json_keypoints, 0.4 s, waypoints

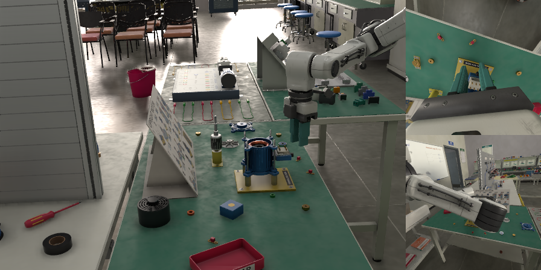R 631 -150 857, 0 0 -100, -45 89 0, 27. Base. Camera 916 1110 1369, 0 -93 -36, -100 2 -5
{"arm": {"points": [631.0, -150.2, 976.7, 642.1, -171.3, 856.7, 620.9, -128.9, 856.7]}, "base": [0.0, 0.0, 0.000]}

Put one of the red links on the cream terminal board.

{"arm": {"points": [599.0, -159.6, 896.3, 616.8, -175.2, 776.3, 581.7, -143.4, 776.3]}, "base": [0.1, 0.0, 0.000]}
